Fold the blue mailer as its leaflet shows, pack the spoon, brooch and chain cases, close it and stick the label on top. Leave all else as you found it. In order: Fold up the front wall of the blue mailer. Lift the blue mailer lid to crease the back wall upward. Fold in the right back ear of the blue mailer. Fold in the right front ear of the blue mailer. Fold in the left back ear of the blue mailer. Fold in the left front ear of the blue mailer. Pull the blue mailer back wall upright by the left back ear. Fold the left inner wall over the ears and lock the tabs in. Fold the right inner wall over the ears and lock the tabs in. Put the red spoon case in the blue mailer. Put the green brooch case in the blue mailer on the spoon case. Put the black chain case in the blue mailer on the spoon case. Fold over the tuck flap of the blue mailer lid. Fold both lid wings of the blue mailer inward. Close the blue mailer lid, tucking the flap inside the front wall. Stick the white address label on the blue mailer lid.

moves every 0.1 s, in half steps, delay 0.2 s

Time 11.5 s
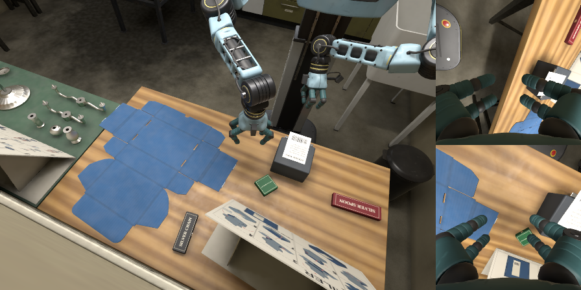C557 R532663362502600504600498495064t519460623i519540623m481540623r481460624e507597432 L593673403498588453495453412035t519526610i519475610m481475610r481526610e653602385

hold
hold
hold
hold
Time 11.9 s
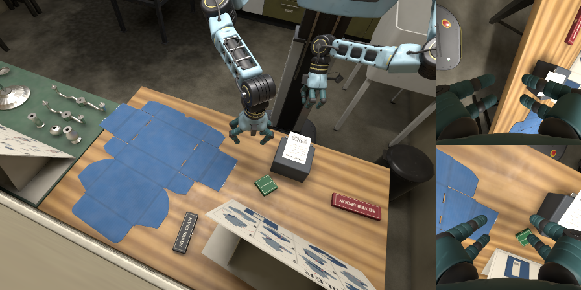C557 R532663362502600504600498495064t519460623i519540623m481540623r481460624e507597432 L593673403498588453495453412035t519526610i519475610m481475610r481526610e653602385

B505496495
B512489487
B520480477
B527472469
L492500501 B534465462
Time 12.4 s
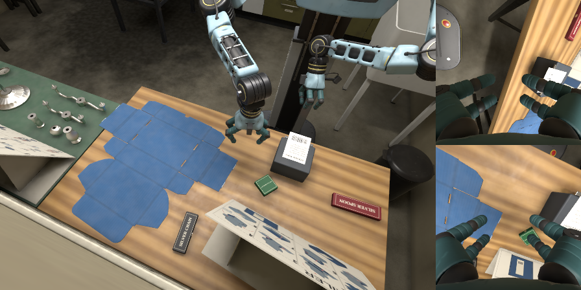C557 R527663362502600503600499493064t519460623i519540623m481540623r481460624e504597432 L589672401496588453493453412035t519526610i519475610m481475610r481526610e649602383

B540460456
B544456451
B547452447
B548450445
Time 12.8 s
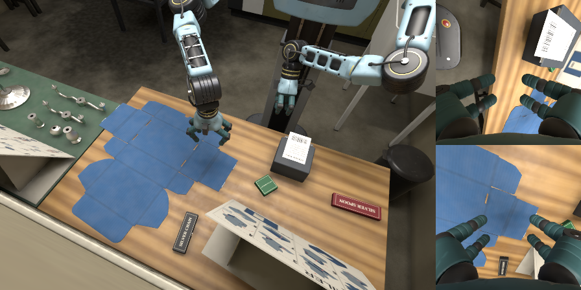C557 R495663363503600503598498481064t519460623i519540623m481540623r481460624e484597435 L561673395491588454483453413035t519526610i519475610m481475610r481526610e622602371

B548449444
B547451446
B545453448
B542457453
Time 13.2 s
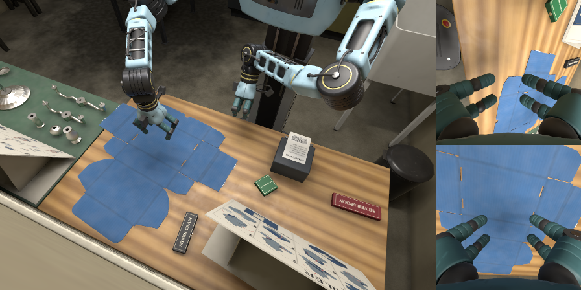C557 R452664371503600503594498466064t519460623i519540623m481540623r481460624e453597444 L522673392484588456469453417035t519526610i519475610m481475610r481526610e579602358

B537462458
B531469465
B524476472
B517484481
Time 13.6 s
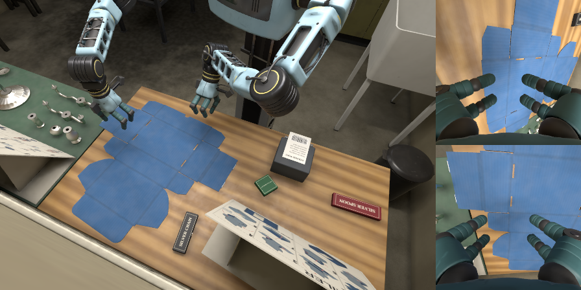C557 R417664382504600502589498454064t519460623i519540623m481540623r481460623e427597455 L489673394478588458459453422035t519526610i519475610m481475610r481526610e540602353

B509492490
hold
hold
hold
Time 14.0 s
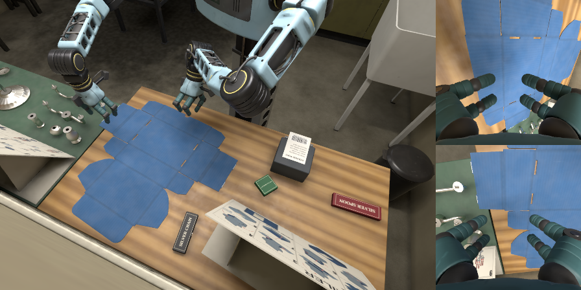C557 R405664388504600502586498450064t519460623i519540623m481540623r481460623e416597462 L478673396476588459455453424035t519526610i519475610m481475610r481526610e524602352

hold
hold
hold
hold
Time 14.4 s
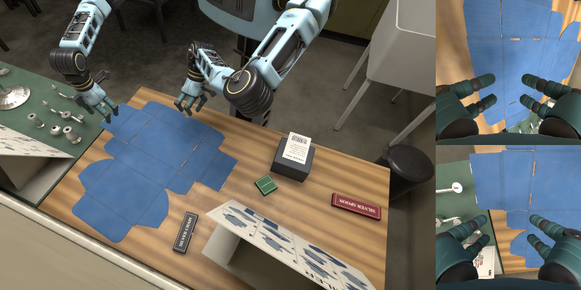C557 R406663388504600502586498450064t519460623i519540623m481540623r481460623e417597461 L479673396476588460455453424035t519526610i519475610m481475610r481526610e524602352

hold
R502534500
R500574502
R498604502
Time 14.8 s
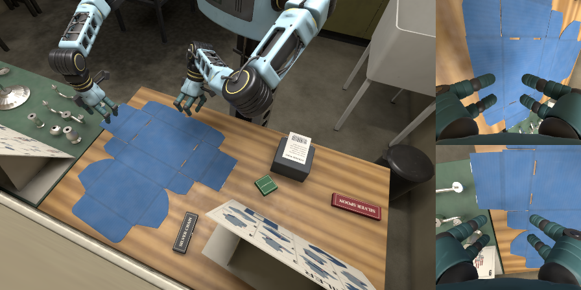C557 R406663388504600502586498450064t519460623i519540623m481540623r481460623e417597461 L479673396476588459455453424035t519526610i519475610m481475610r481526610e524602352

R498612504
R500604502
R502592502500502502500
R502572502
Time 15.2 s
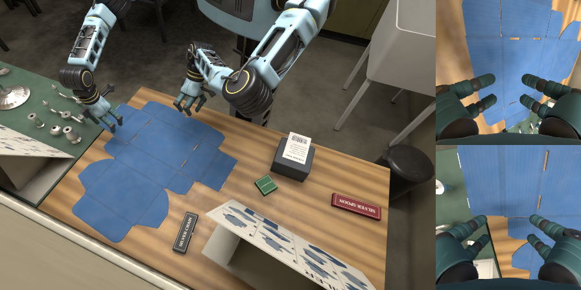C557 R405680388504600503586498450064t519460623i519540623m481540623r481460623e420602458 L479673396476588460455453424035t519526610i519475610m481475610r481526610e524602352

R502554502
R502538502
R502526500
R502516500
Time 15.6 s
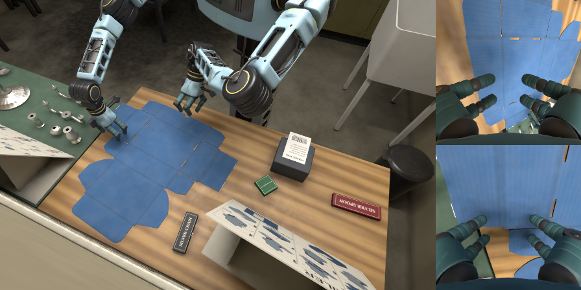C557 R405692388504600503586498449064t519460623i519540623m481540623r481460623e425607454 L479673396476588460455453424035t519526610i519475610m481475610r481526610e524602352

hold
hold
Rm500500501
hold
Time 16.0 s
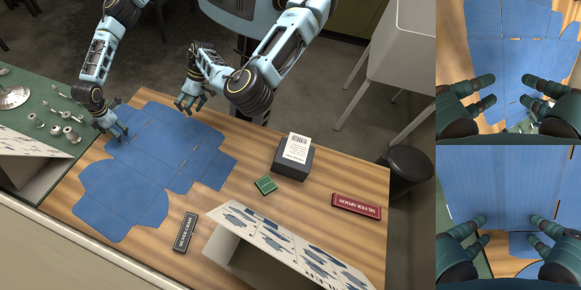C557 R405693388503600502586499449064t519460623i519540623m481540623r481460623e426608453 L479673396476588459455453424035t519526610i519475610m481475610r481526610e524602352

Rt500501502
R507510511m500501502
R517510526
R529510542
R540510555
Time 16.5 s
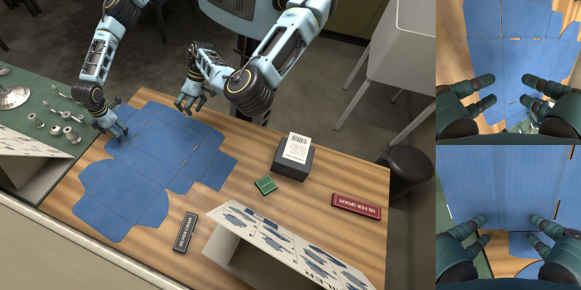C557 R405693388502600502586499449064t518460624i519540623m481540623r481460623e426608453 L479673396476588460455453424035t519526610i519475610m481475610r481526610e524602352

R541510559e479504562
R541510559e483500556
R541510559
R542510557
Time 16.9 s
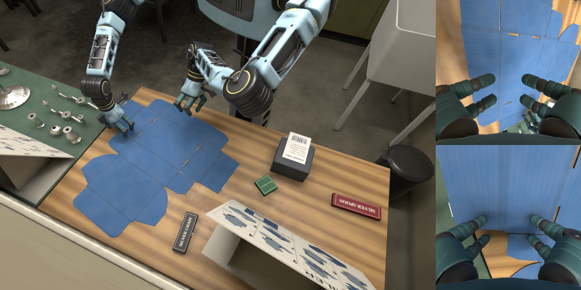C557 R411693395502600502586499449063t518461624i519540623m481539624r481460623e422609462 L479673396476588460455453424035t519526610i519475610m481475610r481526610e524602352

R542510557t500499500
R540510557
R539510559
R539510559t501498500
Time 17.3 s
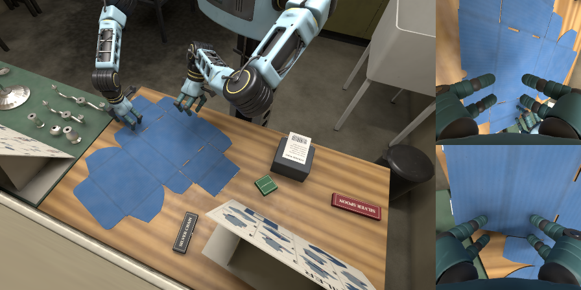C557 R417693403502600502586499449063t518461624i519540623m481539624r481460623e420608472 L479673396476588460455453424035t519526610i519475610m481475610r481526610e524602352

R540510557m500502501
R538510553
R533510546t500499501
R528510540
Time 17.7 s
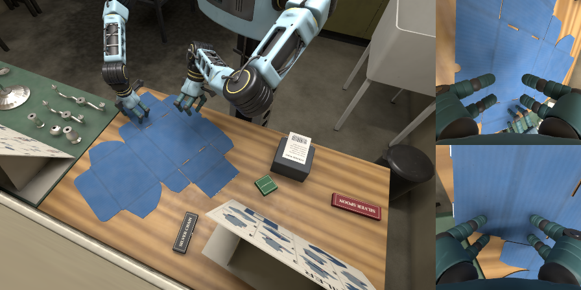C557 R423693411503600501586499449064t519460623i519540623m481540624r481460623e419608480 L479673396476588460455453424035t519526610i519475610m481475610r481526610e524602352

R529496524t500512489i500486487m500487488r500514487
R540470503500502498500t500513487m500486487
R559454477498504498500r500513489 L514506516500502500500
R582462455496506498500t500503497i500499498m500498497r500502498 L539520541500506500500
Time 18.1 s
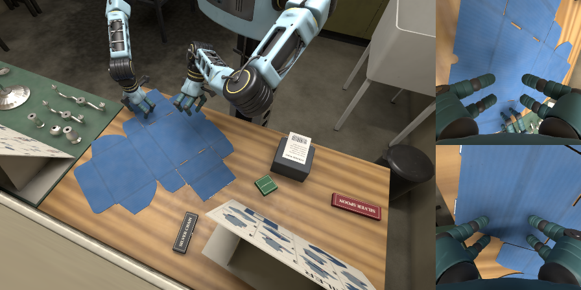C557 R427693417503600502586498449049t518468618i519533618m481534619r481466618e419607485 L479673396476588460455453424035t519526610i519475610m481475610r481526610e524602352

R601484444496508498500t500505498i500492496m500491496r500509496 L565532566500510500500
R612498439496510498500t500502498i500498498m500498498r500502498e524534436 L577540580500512500500
R614504439494510497500 L581540584500512500500
R614506439494510497500i500501499m500501499r500499499 L577540582500510500500
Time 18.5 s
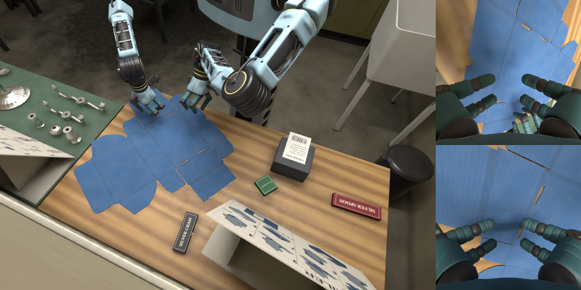C557 R440688409504600500584496446032t519476611i519524611m481524611r481476611e420609481 L485676402475588460452453426035t519526610i519475610m481475610r481526610e523605355

R606506442494508497500m500500499 L568534573500508500500
R595504449494508497500 L557530559502508500500
R582504455494506497500 L545524546
R571504462496506498500 L536518536502506500500
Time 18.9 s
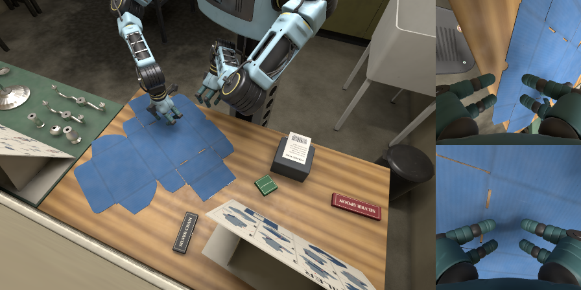C557 R458689399505600497581494442032t519476609i519524609m481524610r481476609e425615470 L497682415472588461448452429035t519526610i519475610m481475610r481526610e523613363

R554502472 L527512527500504500500
hold
R515500494 L507504509
R504500498498500500500
